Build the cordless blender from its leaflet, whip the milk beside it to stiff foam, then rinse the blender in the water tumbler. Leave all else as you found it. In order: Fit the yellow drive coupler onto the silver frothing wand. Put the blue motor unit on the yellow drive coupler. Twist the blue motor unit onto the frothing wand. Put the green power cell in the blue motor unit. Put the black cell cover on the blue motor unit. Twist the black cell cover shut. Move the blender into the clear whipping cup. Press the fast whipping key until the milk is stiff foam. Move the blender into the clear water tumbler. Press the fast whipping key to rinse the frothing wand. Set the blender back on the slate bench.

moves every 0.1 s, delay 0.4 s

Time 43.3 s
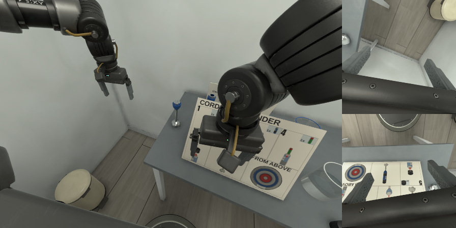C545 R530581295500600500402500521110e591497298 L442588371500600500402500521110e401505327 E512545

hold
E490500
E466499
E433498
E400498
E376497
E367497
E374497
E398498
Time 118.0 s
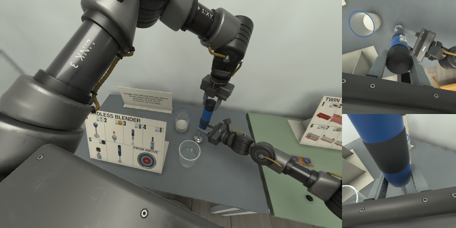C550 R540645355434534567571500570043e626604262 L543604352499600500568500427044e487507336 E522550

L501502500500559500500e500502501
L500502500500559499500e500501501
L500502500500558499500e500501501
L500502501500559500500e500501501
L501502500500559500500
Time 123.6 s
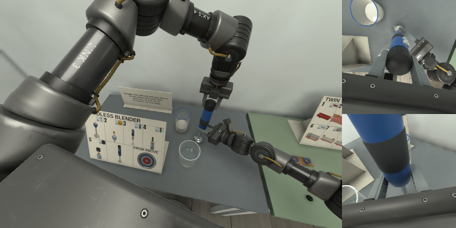C550 R540645355434534567571500570043e626604262 L543605353500600500588500453044e485512339 E522550

L500500500500557500500e501499499
L500500500500557500500e500501501
L500500500500557500500e500500500
L500500500500557500500e500499499
L500500500500557500500e500500500
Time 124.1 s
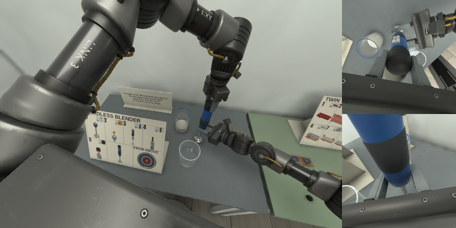C550 R540645355434534567571500570043e626604262 L543605352500600500509500400044e487508336 E522550

L500500500500558500500e500500500
L500500500500558499500e500499500
L500500500500552499500
L500500500500533499500
L501500500500513500500
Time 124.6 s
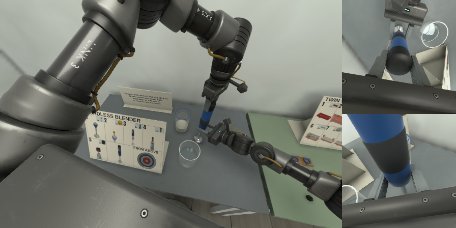C550 R540645355434534567571500570043e626604262 L543605352500600500421499438044e487508336 E522550

hold
hold
L500500500500500499512
hold
hold
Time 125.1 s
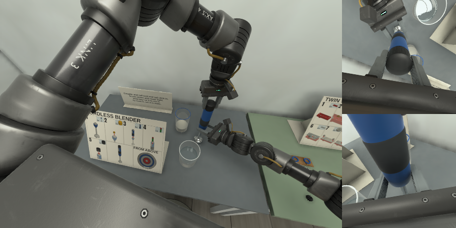C550 R540645355434534567571500570043e626604262 L543605352499600500400499493044e488506335 E522550

hold
hold
L500500500500486500500
L499500500500464500500
L499500500500448500500
L500500500500443500500
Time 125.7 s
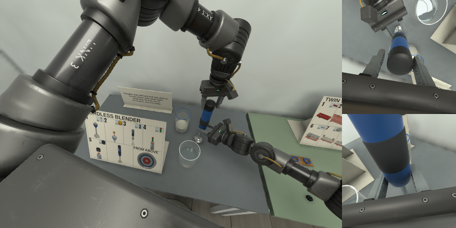C550 R540645355434534567571500570043e626604262 L543605352500600500400500493056e487506335 E522550

L500500500500442500500
L500500500500443500500
L500500500500442500500
L500500500500443500500
L500500500500442500500
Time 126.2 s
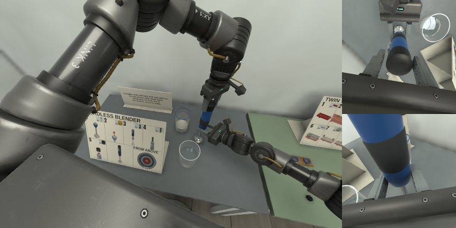C550 R540645355434534567571500570043e626604262 L543605352500600500416500445056e486510338 E522550

L499500500500442501500e499509504
L499501499500442501500e501504501
L500500500500442500500e501501500
L501500500500443500500e500501500
L500500500500442500500e500499499
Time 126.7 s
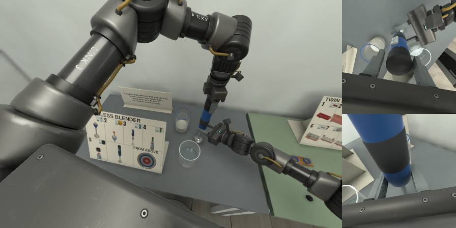C550 R540645355434534567571500570043e626604262 L543605353500600500512500401056e484517342 E522550

L500500500500442500500e500500500
L500499500500442500500e500499500
L500499500500442500500e500499500
L500500500500443500500e500500500
L499500500500442500500e501499499
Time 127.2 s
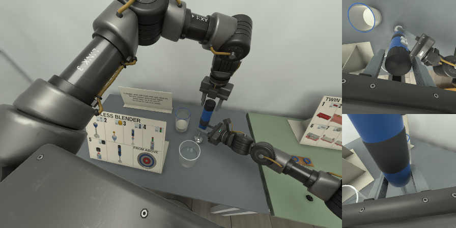C550 R540645355434534567571500570043e626604262 L543605353500600500590500457056e484518343 E522550

L499500500500442500460
L500500500500456500460e500503501
L500500500500478500460
L500500500500494501460
L500500500500500500490
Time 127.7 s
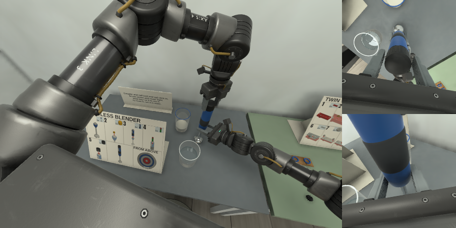C550 R540645355434534567571500570043e626604262 L543605353500600500585500553056e484518343 E522550

L500500500500514500490
L499500500500536500490
L500500500500552500500
L500500500500557500500
L500500500500557500500
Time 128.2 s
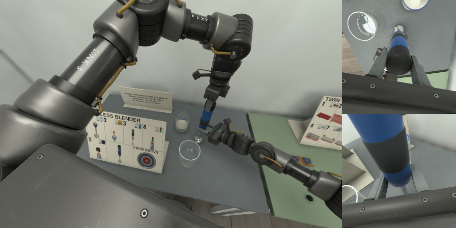C550 R540645355434534567571500570043e626604262 L543605353500600500557500582044e484518343 E522550

L500500500501557500500e504485491
L500500500501557500500
L500500500500557500500
L500500500500557500500
L500500501501558500500
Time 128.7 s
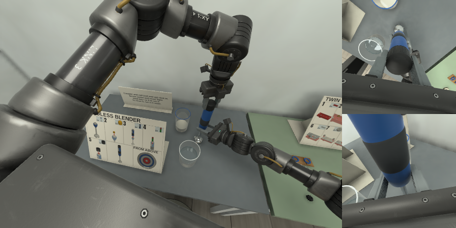C550 R540645355434534567571500570043e626604262 L543605353500600499599500516044e485514341 E522550

L500500500501557500500e502494495
L500500500500557499500e500499499
L500500501500557499500e499502502
L500500501500557499500e500500500
L501500500500548499500e500501501
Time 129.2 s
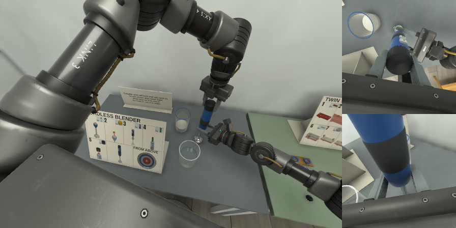C550 R540645355434534567571500570043e626604262 L543605352500600500567500425044e487508336 E522550

L501500500501533499500
L501500500501521499500
L501500500500517499500
L501500500500516499500e499501501
L501500500500516499500e497504504
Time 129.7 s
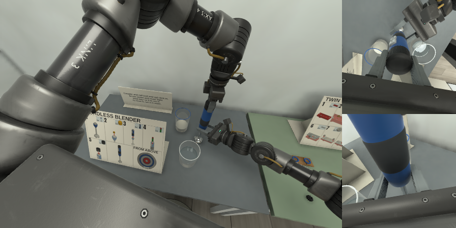C550 R540645355434534567571500570043e626604262 L543605352500600499478499403044e487508336 E522550

L500500500500516499500
L500500500500517499500
L501500500500517499500
L501500500500517499500e500500501
L501500500500515499500
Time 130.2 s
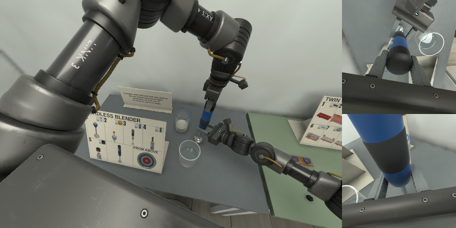C550 R540645355434534567572500570043e626604262 L543605352499600500448499415044e487508336 E522550

L501500500500510499500e497503504
L500500500500507499500
L500500500500507499500
R500500500500500500500 L500500500500499500500
hold
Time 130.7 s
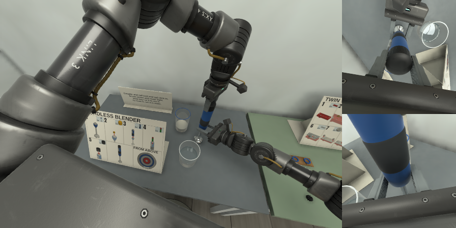C550 R540645355435534568572500570043e625605262 L543605353499600500427499432044e487508336 E522550

hold
R500500500500500500500
L499500500
R500500500500500500529
hold
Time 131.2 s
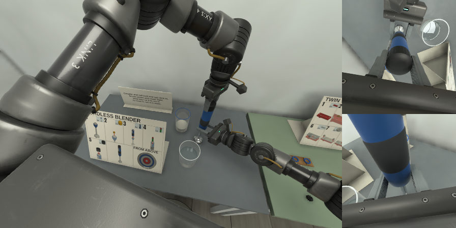C550 R540645355435534568572500569043e626605262 L543605352500600500424500435044e487508336 E522550

hold
R500500500
hold
hold
R500495500
